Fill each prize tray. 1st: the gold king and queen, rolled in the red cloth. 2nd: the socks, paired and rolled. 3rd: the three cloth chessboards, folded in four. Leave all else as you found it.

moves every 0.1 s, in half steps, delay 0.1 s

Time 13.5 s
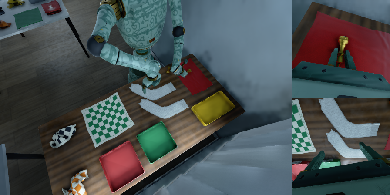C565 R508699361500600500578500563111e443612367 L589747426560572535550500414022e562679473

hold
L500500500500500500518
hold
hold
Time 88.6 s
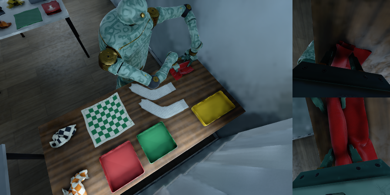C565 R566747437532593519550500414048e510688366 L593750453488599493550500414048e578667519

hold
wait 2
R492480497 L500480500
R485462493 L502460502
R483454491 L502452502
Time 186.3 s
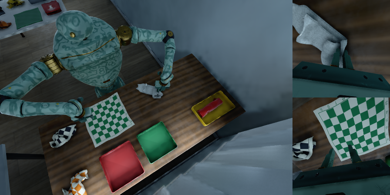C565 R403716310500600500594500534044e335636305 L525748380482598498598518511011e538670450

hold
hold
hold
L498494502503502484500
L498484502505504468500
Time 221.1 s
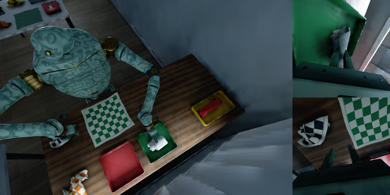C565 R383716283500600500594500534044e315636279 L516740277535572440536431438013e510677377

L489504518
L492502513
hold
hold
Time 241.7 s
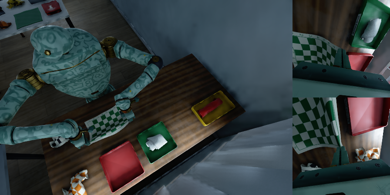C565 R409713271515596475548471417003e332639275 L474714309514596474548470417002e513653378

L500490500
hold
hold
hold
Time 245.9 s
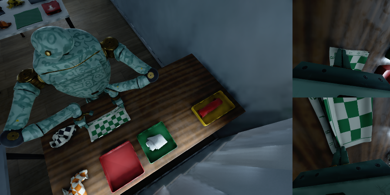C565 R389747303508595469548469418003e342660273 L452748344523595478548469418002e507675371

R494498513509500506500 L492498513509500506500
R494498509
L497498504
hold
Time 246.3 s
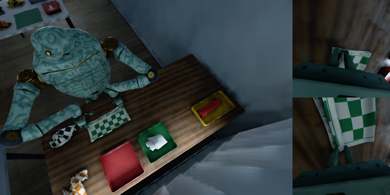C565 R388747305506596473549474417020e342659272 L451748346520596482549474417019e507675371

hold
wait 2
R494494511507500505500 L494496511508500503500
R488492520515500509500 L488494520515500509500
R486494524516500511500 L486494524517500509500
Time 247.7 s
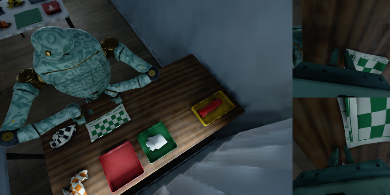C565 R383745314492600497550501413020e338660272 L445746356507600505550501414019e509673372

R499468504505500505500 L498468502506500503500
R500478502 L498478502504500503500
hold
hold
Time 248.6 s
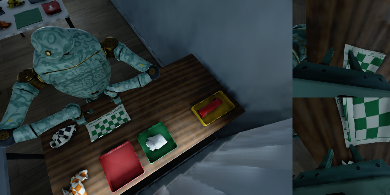C565 R386740314493600500550504413060e337657272 L444742352503600506550503414058e509669371

R529508497500500490500 L494508464
R525514498 L493512466496500501500
R524522500 L493522470
R520526501 L494526475
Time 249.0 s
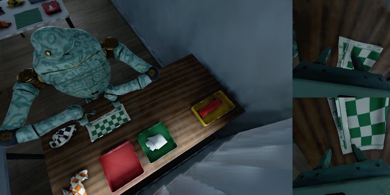C565 R393743313500600500550500414064e341660272 L442744343500600500550500414064e507672369

R512516502 L496518485
hold
hold
R498500500
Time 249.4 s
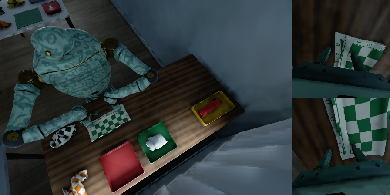C565 R395746313500600500550500414064e343662273 L441747340500600500550500414064e506674368

L500500500
R500510500 L500508500
R500518502 L500516502
R500514502 L500516502
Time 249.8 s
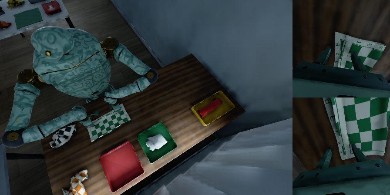C565 R395748313500600500550500413064e343664273 L442749340500600500550500413064e506675368

R497508504 L498508502
R494502509 L495502507
R492498513 L491498515
R494494513 L494494513
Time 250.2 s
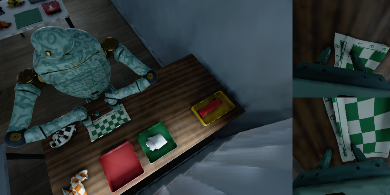C565 R395749314500600500550500413064e343664273 L441750341500600500550500414064e505676368

R494492509 L496492510
hold
hold
hold
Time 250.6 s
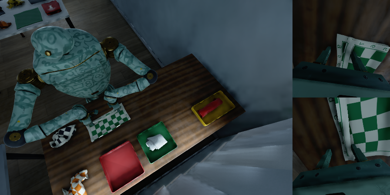C565 R394748315500600500550500414064e343664273 L440749343500600500550500413064e505676368

hold
R497496504 L497496504
R497494508 L495492507
R494492511 L492492511
R491494515 L491494515
R491496517 L491498517
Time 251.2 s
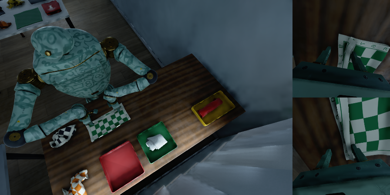C565 R393747317500600500550500414064e343664273 L439748344500600500550500414064e505675368

R491498517 L491500515
L494500511
R497500504
hold
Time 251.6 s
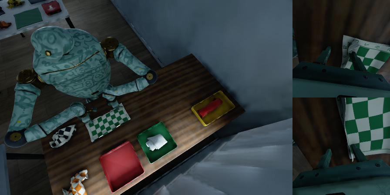C565 R391747319500600500550500414064e343664273 L438748347500600500550500414064e505676367

hold
hold
hold
L518500499
L536502502
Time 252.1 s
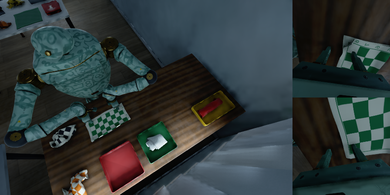C565 R391747320500600500550500414064e343664273 L439748347500600500550500413064e506675369

L542504513
L534504526
L516504535
L500504538
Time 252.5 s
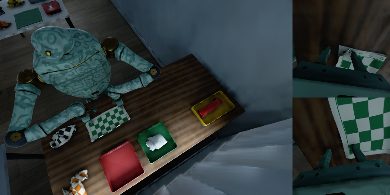C565 R391747320500600500550500414064e343664273 L446749352500600500550500414064e511675377

L490500537506500503500
L487498530509500506500
L491498517
hold
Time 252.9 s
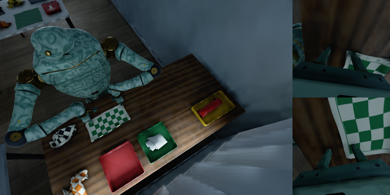C565 R391747320500600500550500414064e343664273 L444749358497600504550505414064e511676379

L498500502
hold
R501496496500498500495 L498496500502498500495
R506484479500486500500 L496474489502486500500
R511474459500472500495 L491454478500472500495
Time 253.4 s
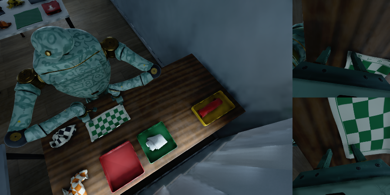C565 R392746319500600500552500414059e343662273 L444748358497600505552506415059e511674378

R515470450500466498500 L486460475498466500500
R516472452500464498495 L484478477496466499495
R521480457500464498500 L484488475496464501500
R527486460502466498495 L484492475496464501495
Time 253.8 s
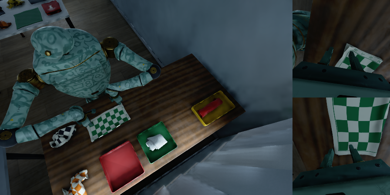C565 R395740309500600500572500431049e340654272 L441741352497600502571504430050e510670373

R531492463506466499500 L484494473494466501500
R537494464509466497495e514484502 L482494473494466501495
R539494464509466495500 L482494475494466499500
R540494466509466495500 L480496474494466499500
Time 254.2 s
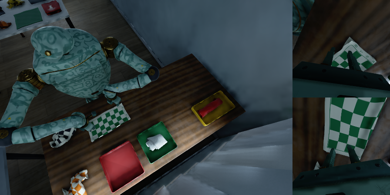C565 R402739300501600506587502451039e342651273 L437740346496600497587502451040e506669368

R540496466509466495500 L480498474494466501500
R540496468509466495500 L480496474496466501500e483506479
R539496474509466495500 L480496474496466501500
R536498480509466495500 L480498476494466499497
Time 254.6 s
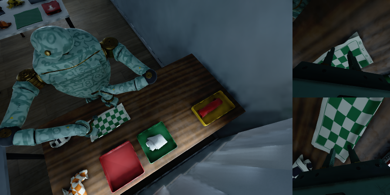C565 R411738293501599513597502475039e347652273 L433740341498600493597500475040e502670362

R533498483509466495500 L480500476494466499500
R530498489507466497500 L480500476494466499500
R527500496507466497500 L479500478494466499500
R526502504506464499500 L479502478494466499500
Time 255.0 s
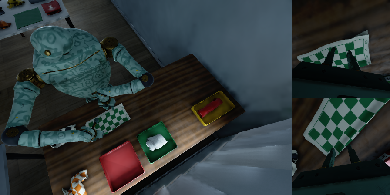C565 R418737290499598520600501500039e354654274 L429740335501599488600499501037e496669356

R528504513506464501500 L477506478494466499500
R533506520504464501500 L477506478492464499500
R539510523504466501500 L477508480492466499500
R542512527504466501500 L477508478494466499500
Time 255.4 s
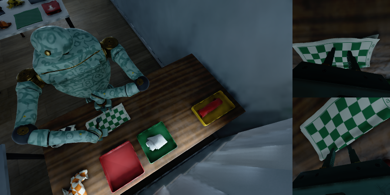C565 R425739293493597523596501527039e364656277 L424741330506599484596499527037e489669349

R545514532504464501500 L477510478494466499500
R543514534504468501500 L479508480494468499500
R527508523502480500500 L486504489496480501500
hold
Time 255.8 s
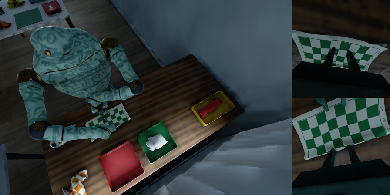C565 R434742299486596524587500549039e376659283 L419743326511598482587500549037e482669345

hold
L500500502
R500502500 L500502502
R497510504 L500510502
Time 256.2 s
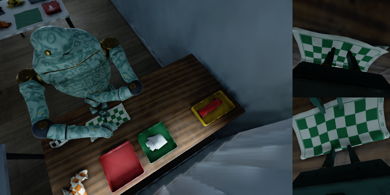C565 R434742300486596524587500550039e376659283 L419743326510598482587500550037e482669345

R495518505 L498516502498500498500
R495520505 L496520501
R497520506 L496522501
R497522506 L498522502
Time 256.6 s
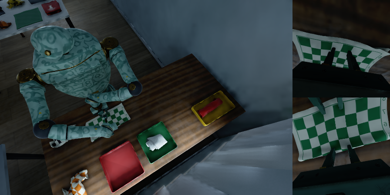C565 R434746300486596524587500550039e376662283 L419747326511598481587500550037e481673345

R497520506 L498520502498500500500e497524504
R497512504500500500497
hold
L500504502
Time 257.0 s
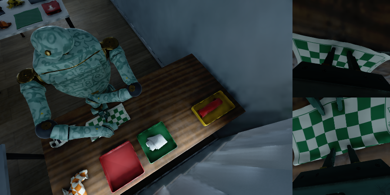C565 R433749301486596523587500550037e376663283 L418750326511597480587500550037e481675345

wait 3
R498504502500500500503 L500506500
R498506502 L500508500
hold
R498506500502500500497
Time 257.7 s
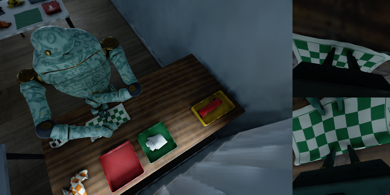C565 R433749301486596523587500550039e376663283 L418750326511597480587500550037e481675345

hold
hold
hold
hold
R500506502500500500497 L500508502500500500497
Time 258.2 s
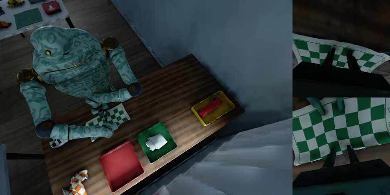C565 R433749301486596524587500550037e376663283 L418750326512597480587500550037e481675345

hold
R498506500500500500497 L500508500502500500497
hold
R498506500500500500497 L502508500500500500497
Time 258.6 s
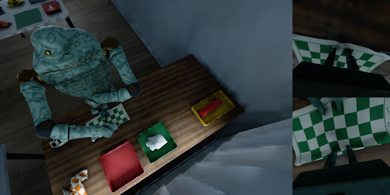C565 R433749301486596523587500550031e377663283 L418750326512597480587500550032e481675345

hold
R500506502502500500497 L502508500500500500497
hold
R500506502500500500497 L502508500502498500497
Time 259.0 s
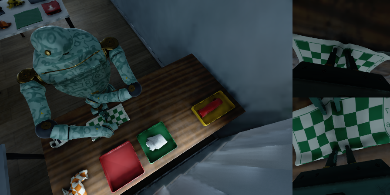C565 R433749301486596524587500550027e376663283 L418750326511597480587500550028e481675345

hold
R498506500500500500497 L502508500500500500497
hold
R498506500500500500497 L502508502500500500497
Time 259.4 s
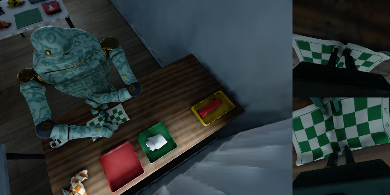C565 R433749301486596523587500550022e376663283 L418750326511597480587500550023e481675345

hold
R498506502502500500497 L500508500500500500497
hold
R498506500500500500497 L500508500502500500497
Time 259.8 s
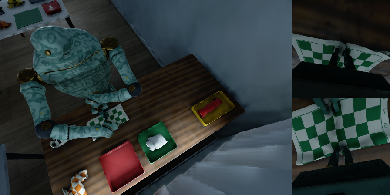C565 R433749301486596524587500550018e376663283 L418750326511597480587500550018e481675345

hold
R500506500500500500497 L502508502500500500497
hold
R500506500500500500497 L502508502502500500497
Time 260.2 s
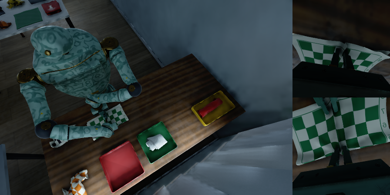C565 R433749301486596524587500550014e376663283 L418750326511597480587500550014e481675345

hold
R498506500500498500497 L502508500500498500497
hold
R498506500500500500497 L500508500500500500497
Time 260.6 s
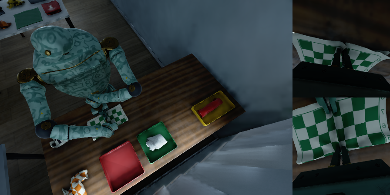C565 R433749301486596524586500550008e376663283 L418750326511597480586500550008e481675345

hold
hold
L500508500502500500500
hold
hold
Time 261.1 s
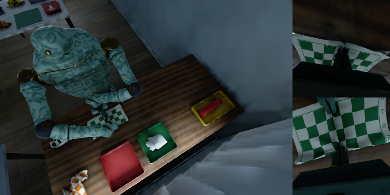C565 R433749301487596524586500550003e376663283 L418750326512597480586500550003e481675345

hold
R498490500500500500497 L500492502500500500497
R498474500 L502476502
R500462498 L500464502
R500458500500500500505 L500460502500500500505
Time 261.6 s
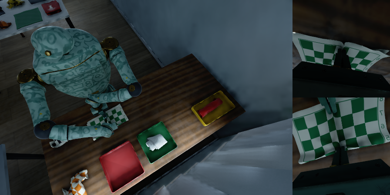C565 R433747301486596524586500550003e375662282 L419748326512597480586500550003e481673345

R500460500 L500462502502500500500
R500462498 L500462500
R500462498502500502500 L500462500
R502462498 L500464502
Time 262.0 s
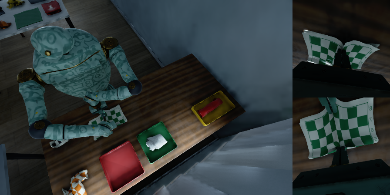C565 R433737301486596524586500550003e374655281 L419738326511597481587500550003e482665344

R502476498 L500478502
L500492502
hold
L498500502
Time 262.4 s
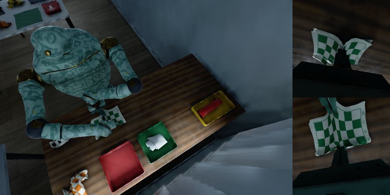C565 R433733301485596525586500550003e374653281 L419734326511597481587500550003e482662344

R500496500 L498496502502500502500
R503474494502500500500 L501476496504500503500
R506450489 L503452492504500503500
R506440487504500503500 L506440491506500503500e513462508
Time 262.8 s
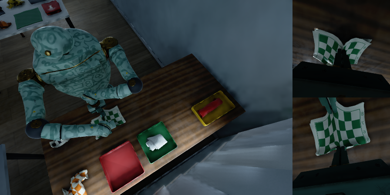C565 R433731300485596525586500550003e374652281 L419732325510598482587500550003e483660344

R509438485504500503500 L506438489506500503500e511464508
R511438484504500503500 L509440485
R512440480 L511442484504500501500
R512440478502500500500 L511442482504500503500
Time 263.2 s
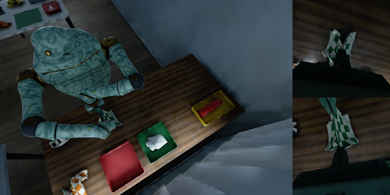C565 R435716297483594528586500550003e375644283 L421718322509598484587500550003e486649346

R512442476502502500500 L511444482
R509454473502510498500 L513454482502510498500
R503466472501518496500 L517466485503520496500
R495478471501528494500 L518478487503528494500e511504508
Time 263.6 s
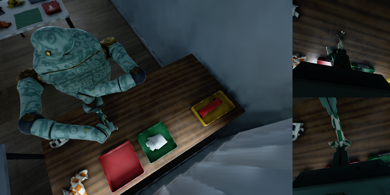C565 R437706292485594531589499546003e374640284 L424707318508599486589499546003e488643349

R491484470501534492500 L520486487503532492500e511512506
R489488472499536492500 L523490486502536490500
R489490472499538492500 L525490486502536490500
R488488474499538492500 L525490486499536492500
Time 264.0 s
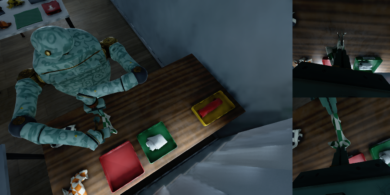C565 R435702286498594534597494523003e364640279 L429703314510598484597494523003e490645350

R488488476499538492500 L525492484499536492500
R488488476497538491500 L525492482499538492500
R488488478497538491500 L524490480500538490500
R488488478497538491500 L524490478497536491500e509522506
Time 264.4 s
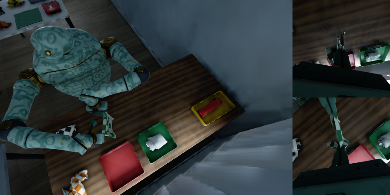C565 R433700282513594532599488496003e353640276 L434701310511598481599488496003e493648352

R487488480495536491500e452490494 L524490478497536491500e513526508
R490490478495536491500 L527492474496536489500e509522506
R490492476494534489500 L525492472494534487500e506518503
R490492476492534487500 L524494467492532485500e502520500
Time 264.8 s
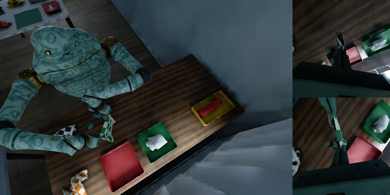C565 R431698278525594525595482474003e346638275 L438699305512596476595482473003e495652353

R492490476492534487500 L524494466492532485500
R494492477492532487500 L524494466490532486500
R494494477490532488500 L524494464490532486500
R493494479490532488500 L525494462490532486500
